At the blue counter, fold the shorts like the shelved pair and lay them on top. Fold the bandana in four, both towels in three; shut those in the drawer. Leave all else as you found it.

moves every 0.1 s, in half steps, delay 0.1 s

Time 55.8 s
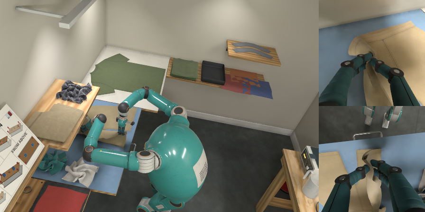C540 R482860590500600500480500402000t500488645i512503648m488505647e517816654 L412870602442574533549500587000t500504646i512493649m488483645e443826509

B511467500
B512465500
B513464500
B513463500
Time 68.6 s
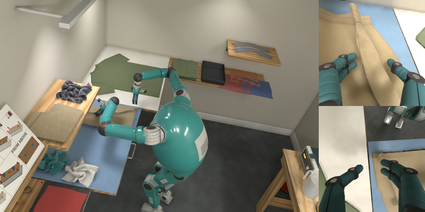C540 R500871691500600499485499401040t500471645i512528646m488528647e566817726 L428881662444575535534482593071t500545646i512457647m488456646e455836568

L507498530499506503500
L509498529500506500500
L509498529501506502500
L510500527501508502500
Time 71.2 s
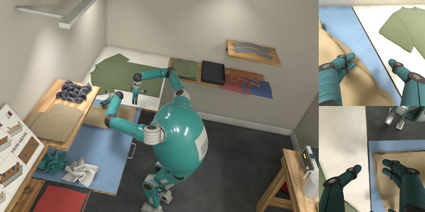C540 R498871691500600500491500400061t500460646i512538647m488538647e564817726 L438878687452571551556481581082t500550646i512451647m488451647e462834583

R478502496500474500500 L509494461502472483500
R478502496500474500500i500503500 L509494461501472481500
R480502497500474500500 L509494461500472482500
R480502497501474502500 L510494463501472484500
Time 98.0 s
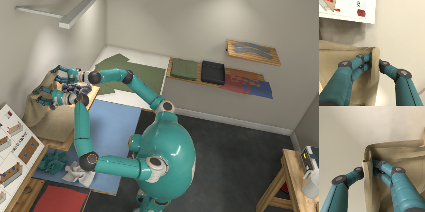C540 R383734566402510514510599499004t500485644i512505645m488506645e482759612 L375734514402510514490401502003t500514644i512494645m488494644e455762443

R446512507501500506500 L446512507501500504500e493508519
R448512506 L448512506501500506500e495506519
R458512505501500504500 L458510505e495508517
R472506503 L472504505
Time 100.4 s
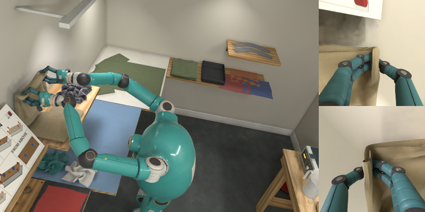C540 R368737568401507514507600499004t500485644i512505645m488506645e477763605 L360738516401506514494400501003t500514644i512494645m488494644e452766450

hold
hold
hold
hold
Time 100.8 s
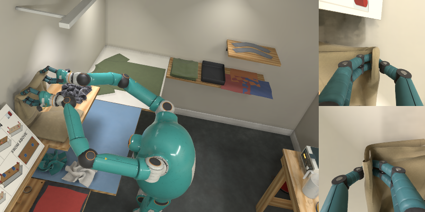C540 R368737568401507514507600499004t500485644i512505645m488506645e477763605 L360738516401506514494400501003t500514644i512494645m488494644e452766450

hold
hold
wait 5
R500506500 L500504500
R498514500 L500512500500500498500
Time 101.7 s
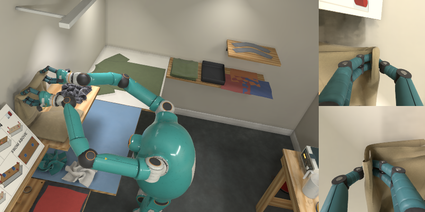C540 R368737568401507514507600499004t500485644i512505645m488506645e477763605 L360738516401506514494400501003t500514644i512494645m488494644e452766449

R498522500500500498500 L498520498
R498526500 L500524498500500498500
R500530500500500498500 L502526500500500498500
R502532500500500498500 L502526500500500498500
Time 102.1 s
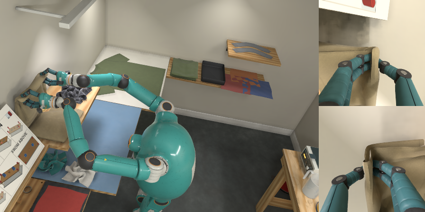C540 R368742568401508514508600499004t500485644i512505645m488506645e477765606 L360742516401508514492400501003t500514644i512494645m488494644e452768449

R506528499500500498500 L506528497499500496500
R508528497499500496500 L510528496499500496500
R512528498499500496500 L512526498499500496500i500515493
R514528498499500496500 L514528498499500496500
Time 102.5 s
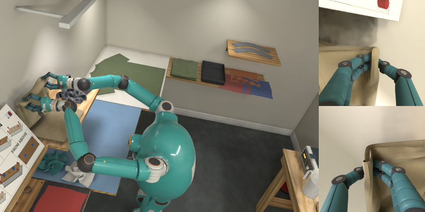C540 R369749568402510514510599499004t500485644i512505645m488506645e477768609 L362749515402511514489401502003t500514644i512494645m488494644e452771446

R516526497499500496500 L518526499499500496500
R520524497499500494500 L520524497499500494500
R522522498499500494500 L519522495499500494500
R522522496499500494500 L520522497499500494500
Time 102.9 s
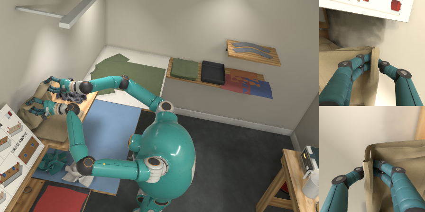C540 R372755567402514514514599498004t500485644i512505645m488506645e478770611 L365755515402514514486401502003t500514644i512494645m488493645e452772444

R520522497499500494500 L520522497499500494500
R520522499499500494500 L522522496499500494500
R522522498499500494500 L522522496499500494500
R522522496499500494500 L522522496499500494500m500514494
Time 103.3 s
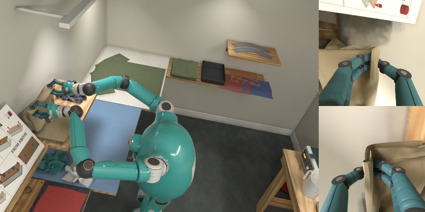C540 R377760567403518514518598497004t500485644i512505645m488506645e479771614 L369760514403518514482402503003t500514644i512494645m488493645e452774441

R522520496499502494500 L522520496499500494500
R522520496499502494500 L522520496499500494500
R522520496499500494500 L522520496499500492500
R524520498499500492500 L522522496499500492500
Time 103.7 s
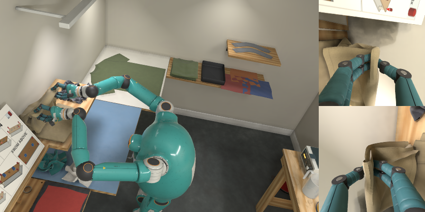C540 R382765566404522514522597497004t500485644i512505645m488506645e480772616 L374764514404523514478403504003t500514644i512494645m488494645e452775438

R524520496499500492500 L524520496499500494500e504498489
R524520496499500492500 L524520496499500494500e504496489
R522520496499500494500 L524518496499500494500
R522522498499500494500 L522522496499500492500
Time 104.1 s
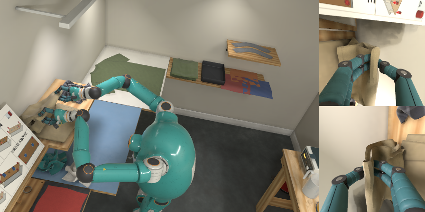C540 R387769565405528514527596496004t500485644i512505645m488506645e481772618 L379769513405528514473404504003t500514644i512494645m488494645e453775436

R522520498499500492500 L522520496499500492500
R524520496499500492500 L524520496499500494500
R524520496499500494500 L524520496499500492500
R524520496499500492500 L522520496499500492500
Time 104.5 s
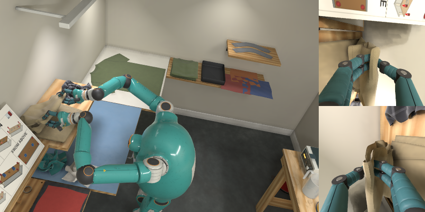C540 R392774564406533514532594495004t500485644i512505645m488506645e482773619 L384774512406533514468405505003t500514644i512494645m488494645e453776434

R524520498501500492500 L522520496499500494500
R522520498501500494500 L524520496501500494500
R522520496499500494500 L524520496501498492500
R524520496499500492500 L524518496499498492500
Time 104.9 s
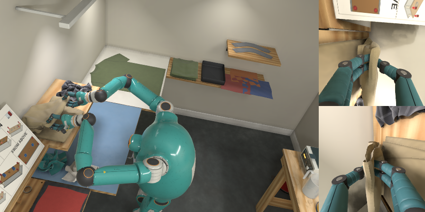C540 R397779564408537514537593495004t500485644i512505645m488506645e483774621 L389779511408538514463407505003t500514644i512494645m488493645e454777433

R524520496499500492500 L524518496497500492500
R524518496499500492500 L524520496499500492500t500481491
R524518496499500492500 L522520496499500492500
R522518496499500492500 L522520496499500492500
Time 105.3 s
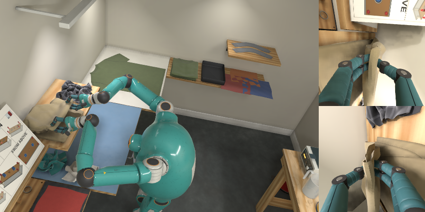C540 R402783563410543513542590494004t500485644i512505645m488506645e483774622 L395783511411543513457410506003t500514644i512494645m488493645e454778432

R518516499499500494500 L518516497499500494500
R514512500499500496500 L514512498499500496500
hold
hold
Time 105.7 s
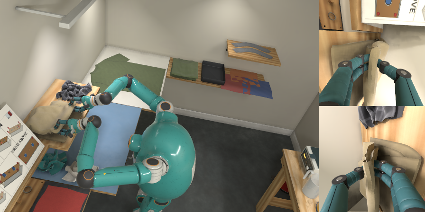C540 R406787562412547513546589493003t500485644i512506645m488506645e484775623 L399787510413547513454412507003t500514644i512494645m488493645e454778431

hold
hold
hold
R500504500 L502498500
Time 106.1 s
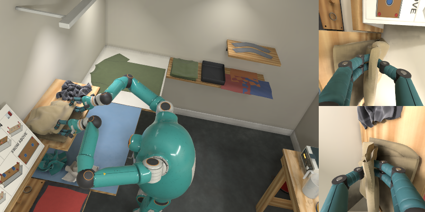C540 R406787562413547513546588493003t500485644i512506645m488506645e484775623 L399787510413547513453412507003t500514644i512494645m488493645e454778431

hold
hold
R500500498
hold
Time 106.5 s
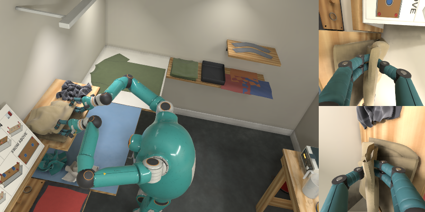C540 R406788562413547513546588493003t500485644i512506645m488506645e484775623 L399787510413547513453412507003t500514644i512494645m488493645e454778431

hold
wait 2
R502500500 L504500499
R506502499 L506502499
R510504500500500498500 L510506498500500498500
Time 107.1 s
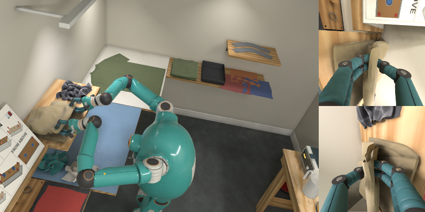C540 R406788562413547513546588493003t500485644i512506645m488506645e484775623 L399787510413547513453412507003t500514644i512494645m488493645e454778431

R512506500499502496500 L512508498
R514504498 L512508498500500498500
R514504498499500496500e505492503 L512508496499500496500
R514506498 L513506496
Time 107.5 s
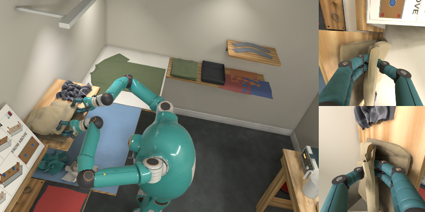C540 R409789562413548513548588493003t500485644i512506645m488506645e484775623 L402788510413548513452412507003t500514644i512494645m488493645e454779430

R514506498500500498500 L514506498500500498500
R514508498499500496500 L512508498499500496500
R514506498499500496500 L512508498499500496500
R514506498499500496500 L514506498499500496500
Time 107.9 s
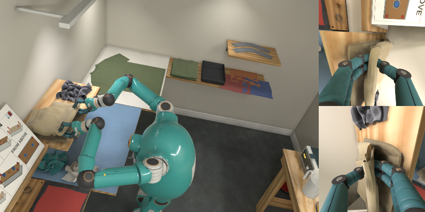C540 R412790561415551513550586493004t500485644i512506645m488506645e484774624 L405790509415551512450414508003t500514644i512494645m488493645e454779430

R512506500499500496500 L514506498
R510504500 L510504498500500498500
R508504499500500498500 L508504499500500498500
hold
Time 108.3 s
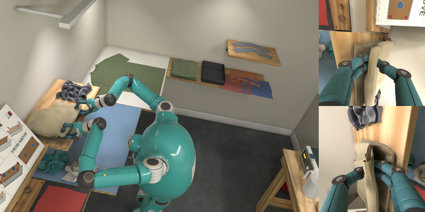C540 R414792561416552513552585492004t500485644i512506645m488506645e485774624 L407791509416552512448415508003t500514644i512494645m488493645e455779430

hold
hold
R502498500 Li500515493
Rt500511495i500494497m500494497 L500498500500500498500t500489495i500507496m500506496
R500496500t500497500i500510501m500510501 Lt500504500i500491500m500491500
